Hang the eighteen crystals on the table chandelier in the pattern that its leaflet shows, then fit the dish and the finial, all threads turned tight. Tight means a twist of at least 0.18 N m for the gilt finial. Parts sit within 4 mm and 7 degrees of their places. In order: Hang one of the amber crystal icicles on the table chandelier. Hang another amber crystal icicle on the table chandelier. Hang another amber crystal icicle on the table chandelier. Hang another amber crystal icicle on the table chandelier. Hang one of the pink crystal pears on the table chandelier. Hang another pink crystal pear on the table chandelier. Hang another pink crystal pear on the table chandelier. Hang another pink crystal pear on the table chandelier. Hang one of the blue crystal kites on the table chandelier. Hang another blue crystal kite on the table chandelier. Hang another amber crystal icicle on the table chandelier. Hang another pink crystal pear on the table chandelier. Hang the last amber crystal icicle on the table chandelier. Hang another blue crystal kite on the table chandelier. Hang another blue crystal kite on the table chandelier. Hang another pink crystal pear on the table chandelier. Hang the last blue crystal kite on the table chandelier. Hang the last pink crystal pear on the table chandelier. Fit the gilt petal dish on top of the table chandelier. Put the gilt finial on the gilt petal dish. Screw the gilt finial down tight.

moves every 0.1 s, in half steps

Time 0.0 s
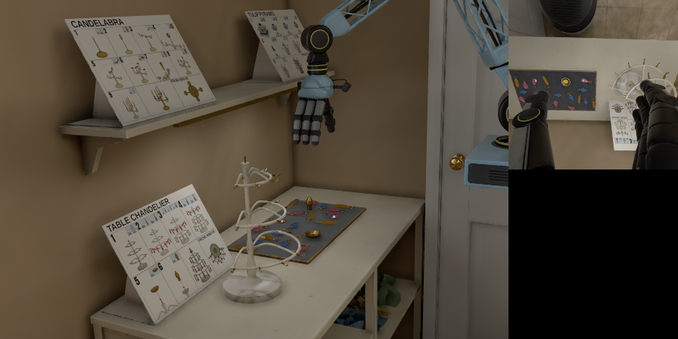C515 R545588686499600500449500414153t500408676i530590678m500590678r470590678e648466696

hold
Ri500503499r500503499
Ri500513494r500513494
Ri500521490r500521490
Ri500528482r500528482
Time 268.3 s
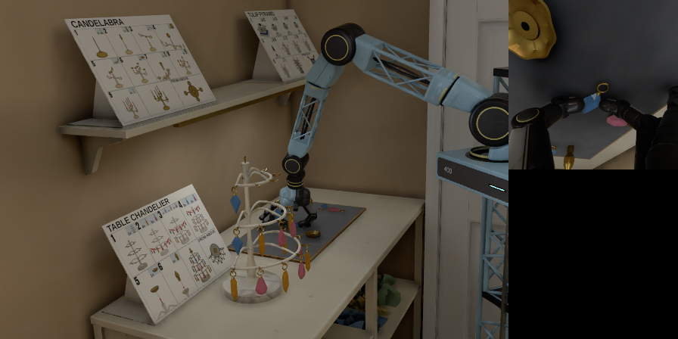C515 R528693766496597525401493508022t500474657i530624657m500519660r470624658e569526707

Rt500503499i500493506m500494498r500493506
Rr500492506
Ri500495504
hold
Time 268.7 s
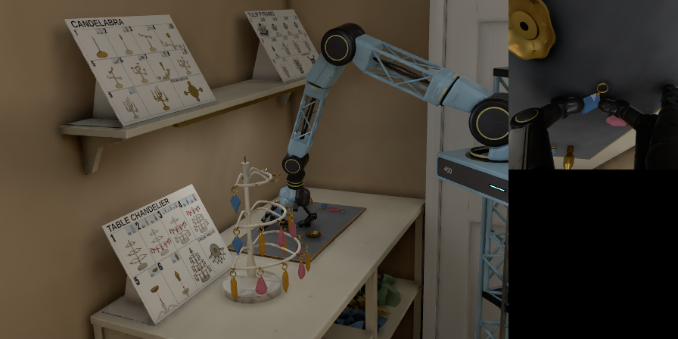C515 R528693766495597525401493508022t500474657i530617663m500518660r470613666e569526707

Ri500495503r500497502
hold
hold
R500496500i500495504r500498501
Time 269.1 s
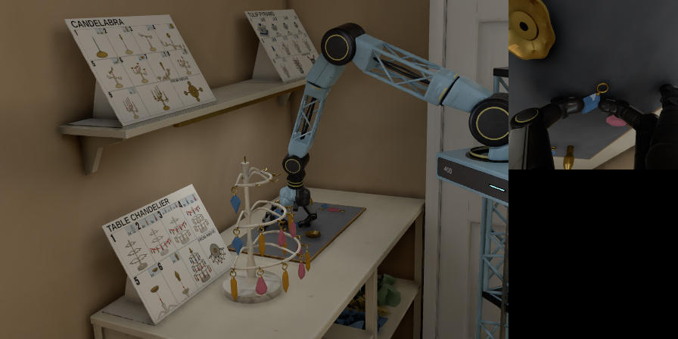C515 R528693766495597525401493508021t500474657i530615664m500518660r470612667e569525707

R502486499
R501468497498500501500
R502452490t500505499i500496503m500495498r500498502
R506446472495506503500i500495503r500493504
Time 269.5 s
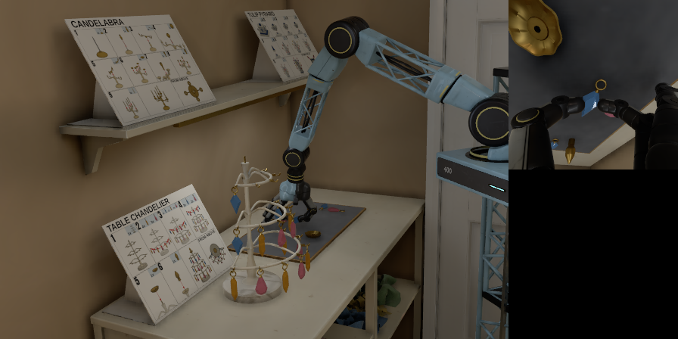C515 R528686765494597524401492509019t500475658i530610668m500517660r470610668e572520707

R509446446489512505500t500504499m500496499
R509444421487518509500t500503499r500495503
R511440402488520511500i500496502m500495498r500496502
R513438388488524511500t500504498i500494503m500494497r500495503
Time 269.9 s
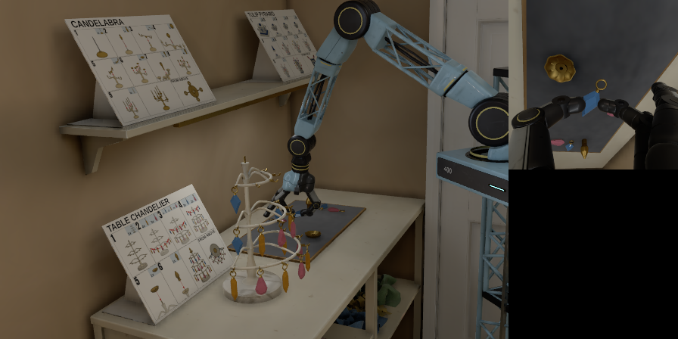C515 R530675748490598517403486522019t500475658i530605671m500517660r470603672e579507702

R512436382486526512500i500494503m500493497r500494503
R513438384487528514500t500505498i500493504m500492496r500494503
R515438383487528513500t500506497i500494503m500491495
R514440381489528514500i500495502m500490495r500497501
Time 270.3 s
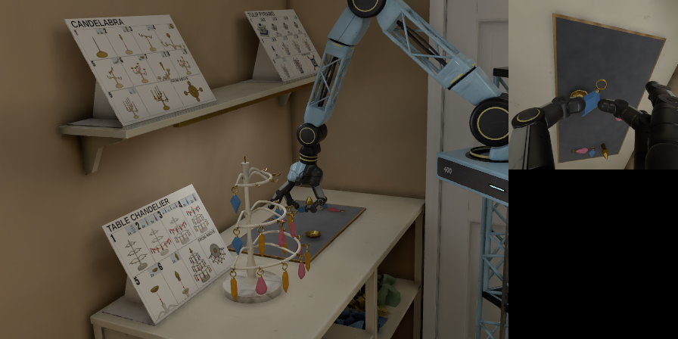C515 R532662724483598511412479542019t500475658i530597675m500517660r470596676e587492691

R514440383489528514500t500507497m500489495
R514442383489528514500i500498501
R513440384490530516500
R510440383491530518500
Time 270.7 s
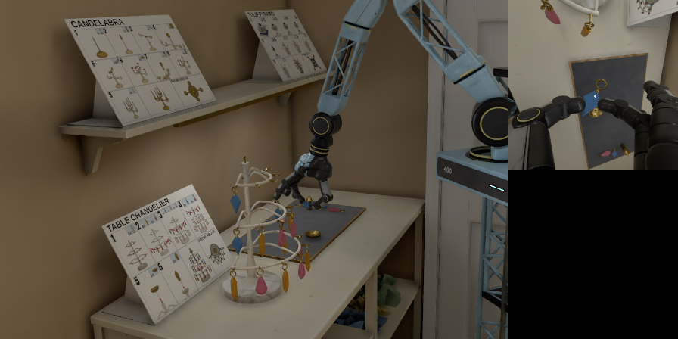C515 R535649700473596510426473561018t500475658i530595676m500517660r470595676e597479677

R510442383491530518500
R509444390491528518500
R506448396491528518500
R504450402492528520500e551466438
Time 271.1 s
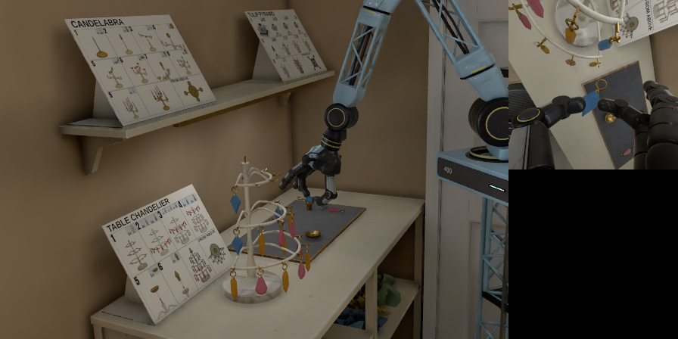C515 R536638677463592511444468577018t500475658i530595676m500517661r470595676e607470660

R503452404493528522500e551470450
R498450404493528522500e552474456
R494448400495530525500e550478452
R489448395494532528500
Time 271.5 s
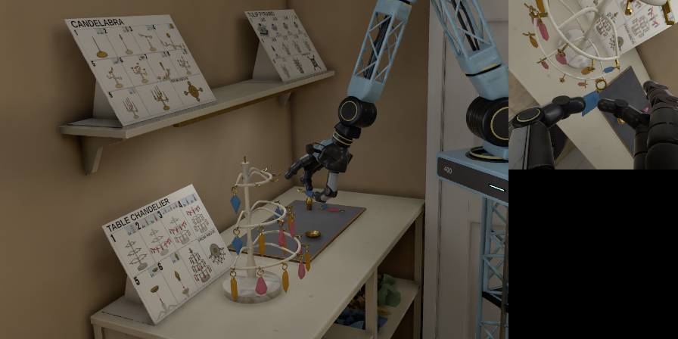C515 R535627657450585517468464588018t500475658i530595676m500517661r470595676e618464650

R483448396496534531500
R473450402496536536500
R459454406496536540500
R453462416496532540500
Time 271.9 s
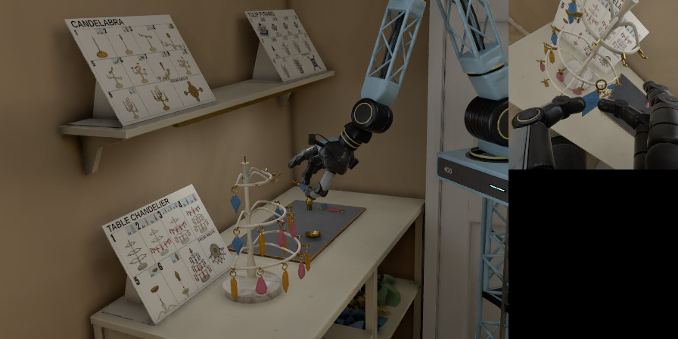C515 R529617637436571529501463593018t500475658i530595676m500517661r470595676e621464639

R455472438497526533500
R461482459499518525500
R473490478500510518500
R484496490501504511500
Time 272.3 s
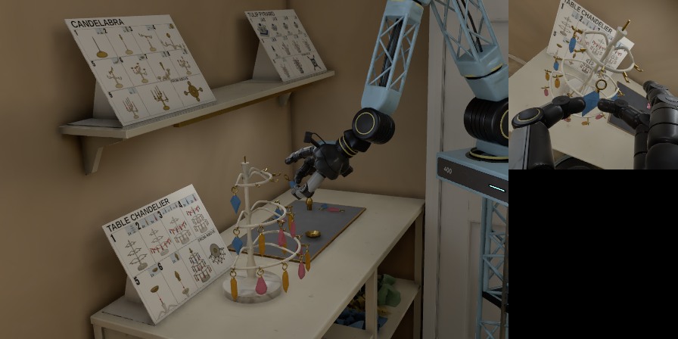C515 R522613630429561536517466592018t500475658i530595676m500517661r470595676e615467632

R494498496t500506497m500492496r500499501
Rt500504498m500495498r500500501
Ri500504498r500503499
Ri500505497r500505498
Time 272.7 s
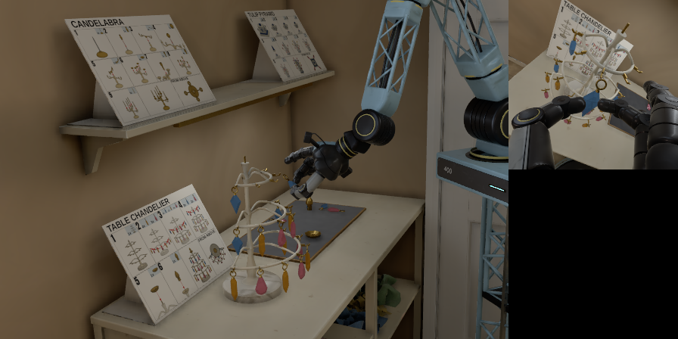C515 R522613629428560536517466592018t500476658i530596676m500517661r470596676e614468632

R496502502i500506497r500505497
R486504507500502500500
R478506509502504499500i500503498r500503498
R479508508
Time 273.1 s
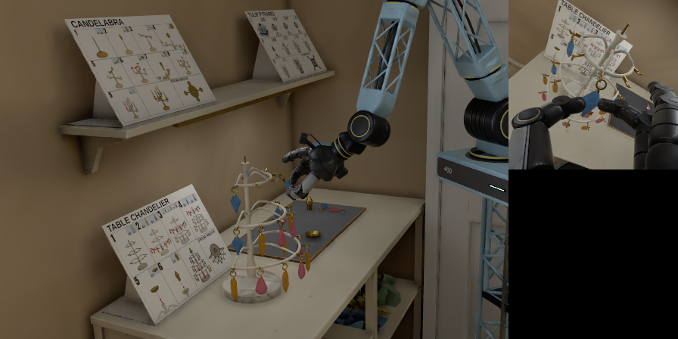C515 R518614631429560538519465592018t500476658i530601673m500517661r470601673e612469631

R485510505502502499500
R488506506
R489508505
R493510504
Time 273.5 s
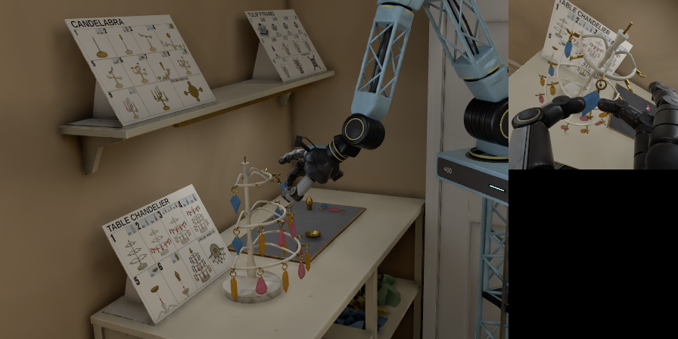C515 R516616632430560538520464591018t500476658i530602672m500517661r470602673e609470631

R496512502498502501500
R496510502
R496508502498502501500
R496504502
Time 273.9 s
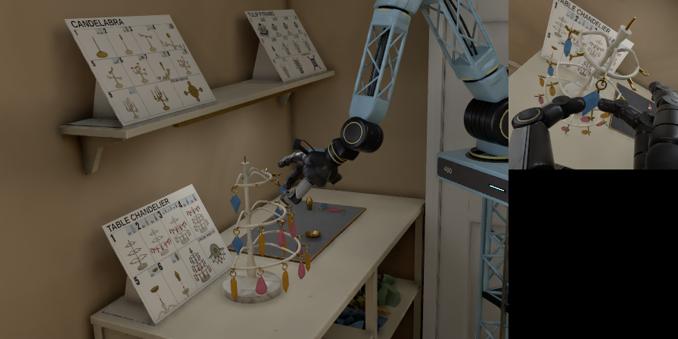C515 R515618632430560539521466592019t500475658i530602672m500517661r470602673e607472630

R496502502
hold
hold
hold
Rt500502499m500497499
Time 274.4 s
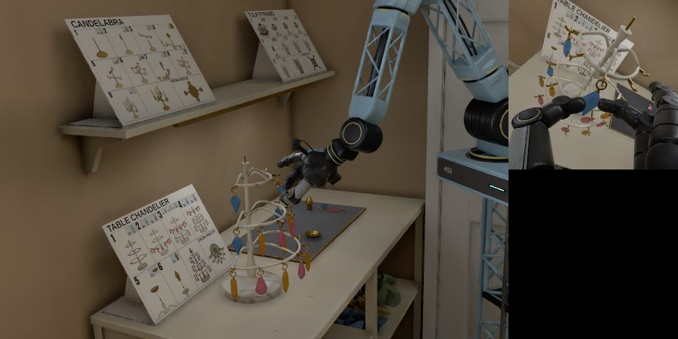C515 R515618632430560539521466592019t500475658i530602672m500517661r470602673e606472630

Rt500501500m500499500
Rt500499500m500501500
hold
Rt500498500m500501500
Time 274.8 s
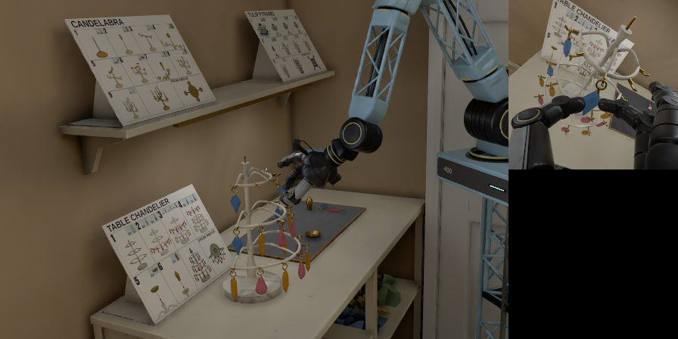C515 R515618632430560539521466592020t500475658i530602672m500518661r470602673e606472630

Rt500498500m500502500
Rt500495500m500505500
Rt500493500i500510494m500510500r500510494
Rt500491501i500513492m500511499r500515491
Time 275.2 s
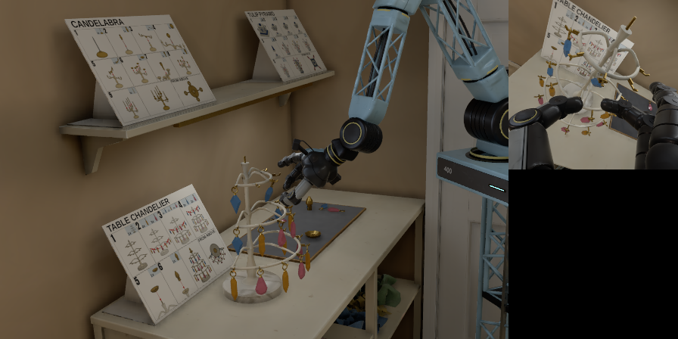C515 R515618632430560539521466592031t500470658i530606670m500524661r470606671e606472630

Rt500494500i500514491r500516490
Rt500498500i500511493r500513490
Ri500508494r500509493
Rt500501500i500507495r500506495
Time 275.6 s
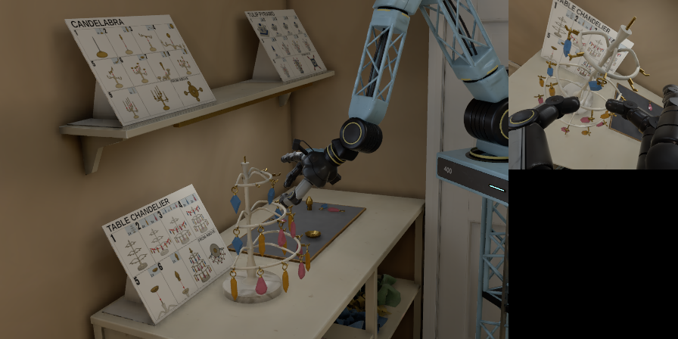C515 R515618632430560539521466592041t500466658i530619661m500530660r470622659e606472630

Ri500506495r500504497
hold
hold
hold
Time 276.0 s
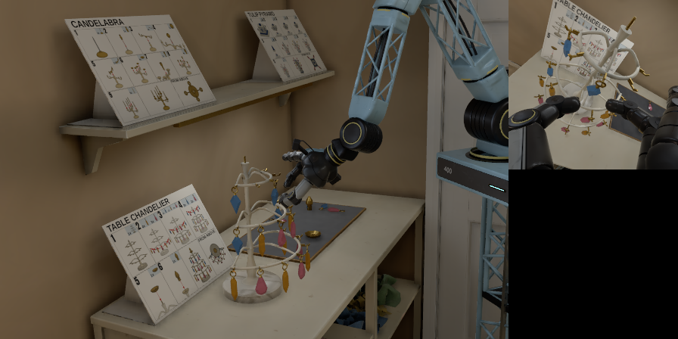C515 R515618632430560539521466592041t500467658i530624657m500530660r470624658e606472630

Rr500501499
hold
hold
Rr500502498
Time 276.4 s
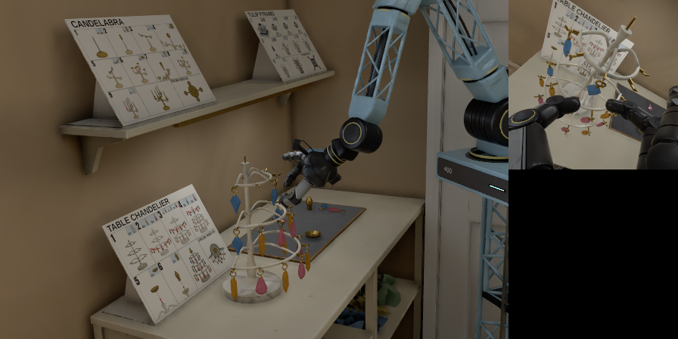C515 R515618632430560539521466592041t500467658i530625657m500530660r470623658e606472630

hold
hold
hold
hold
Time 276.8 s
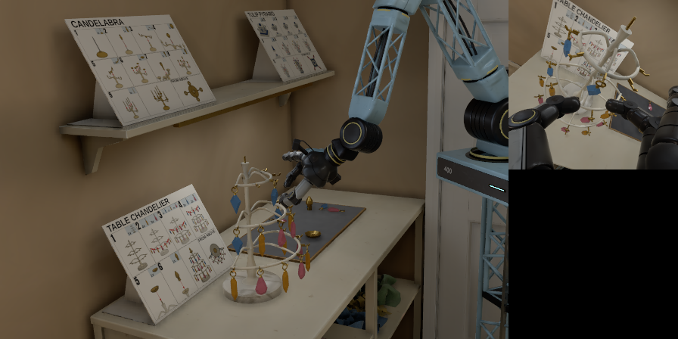C515 R515618632430560539521466592041t500467658i530625657m500530660r470623659e606472630

hold
hold
hold
hold
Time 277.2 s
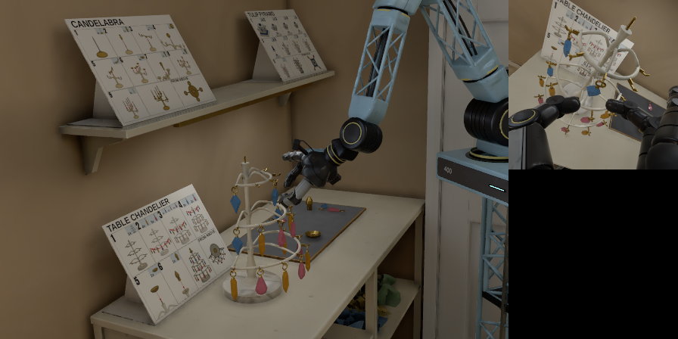C515 R515618632430560539521466592041t500467658i530625657m500530660r470623659e606472630

hold
hold
hold
hold
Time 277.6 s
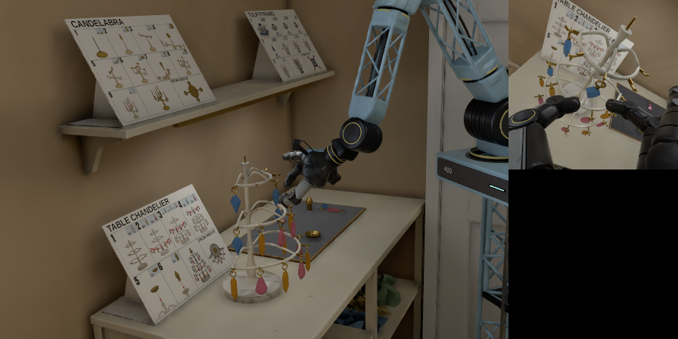C515 R515618632430560539521466592041t500467658i530625657m500530660r470623659e606472630

hold
hold
hold
hold
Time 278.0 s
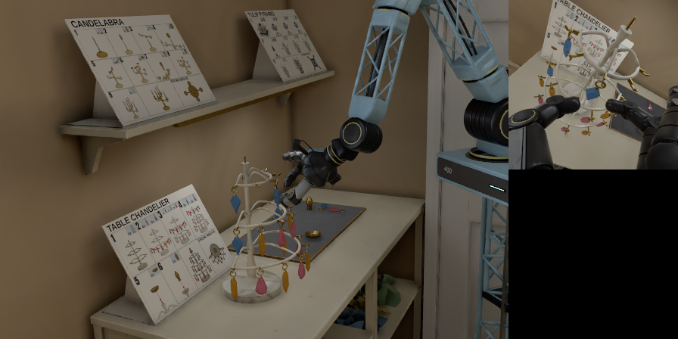C515 R515618632430560539521466592041t500467658i530625657m500530660r470623659e606472630

hold
hold
hold
R505496497t500499500m500501500
